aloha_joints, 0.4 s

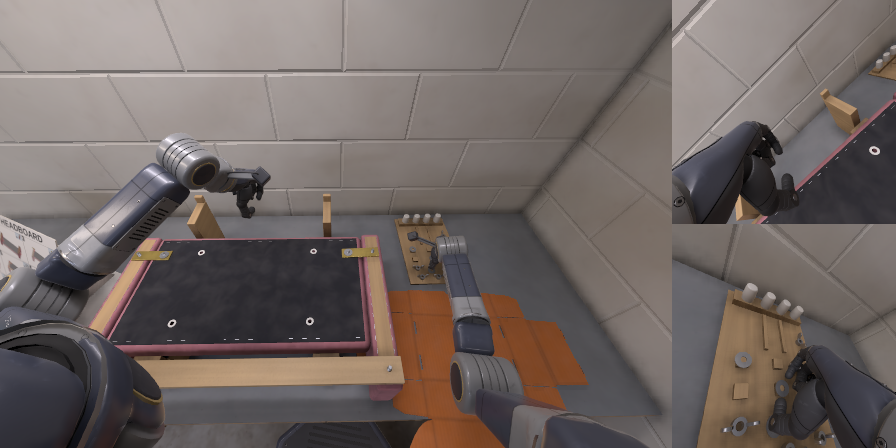R joints 4 33 -6 49 -13 -48 28, 644 -243 12, 1 0 -100, 94 -35 0, 18, tips 17 24 106, 17 70 108, 6 44 74, -10 40 66, -22 39 60. L joints 63 70 -71 104 53 -81 32, 523 280 302, 0 0 -100, -100 0 0, 18, tips 17 -24 106, 17 -70 108, 6 -44 74, -10 -40 66, -21 -40 59. Torso joints 700. Base. Camera 112 13 739, 66 10 -75, 16 -99 0
[1.098, 1.220, -1.241, 1.822, 0.930, -1.412, 0.566, 0.19, 0.017, -0.024, 0.106, 0.017, -0.070, 0.108, 0.006, -0.044, 0.074, -0.010, -0.040, 0.066, -0.021, -0.040, 0.059, 0.072, 0.583, -0.108, 0.862, -0.230, -0.842, 0.491, 0.19, 0.017, 0.024, 0.106, 0.017, 0.070, 0.108, 0.006, 0.044, 0.074, -0.010, 0.040, 0.066, -0.022, 0.039, 0.060, 0.700, 0.000, 0.000, 0.000]

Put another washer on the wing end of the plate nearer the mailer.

[1.098, 1.220, -1.241, 1.822, 0.930, -1.412, 0.566, 0.19, 0.017, -0.024, 0.106, 0.017, -0.071, 0.108, 0.006, -0.044, 0.074, -0.010, -0.040, 0.066, -0.021, -0.040, 0.059, 0.072, 0.585, -0.108, 0.855, -0.231, -0.838, 0.493, 0.12, 0.017, 0.029, 0.106, 0.017, 0.065, 0.108, 0.006, 0.044, 0.074, -0.010, 0.040, 0.066, -0.021, 0.039, 0.060, 0.700, 0.000, 0.000, 0.000]
